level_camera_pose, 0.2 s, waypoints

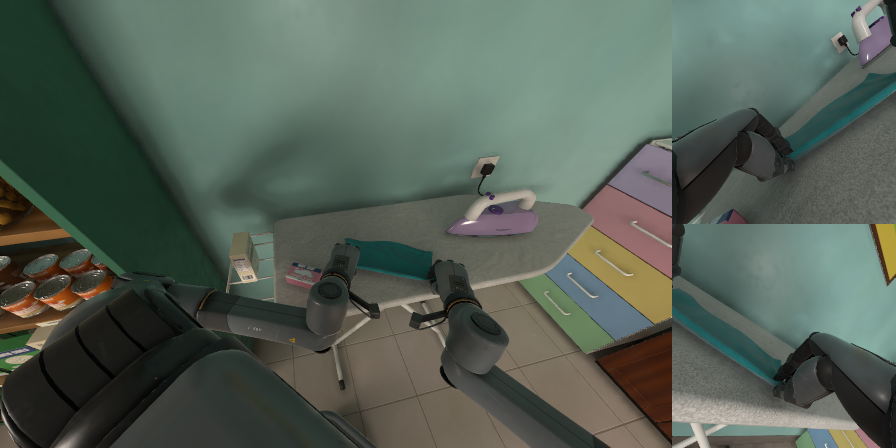R 254 504 324, 10 86 49, 19 -50 84, 0, tips 16 37 124, 24 52 125, 6 50 125, -13 47 121. L 41 506 372, 11 87 48, -19 49 -85, 0, tips 17 -39 124, 24 -54 125, 6 -52 125, -13 -47 121. Camera 1407, 0 69 73, 100 0 0
R563626331510586549519450584000t500500500i500500500m500500500r500500500 L510627343511587548481549415000t500500500i500500500m500500500r500500500

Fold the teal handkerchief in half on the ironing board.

R563626329511586549519450584001t501511497i499492497m500496498r500501500 L510627341t500489496i499505498m500504499r500499500
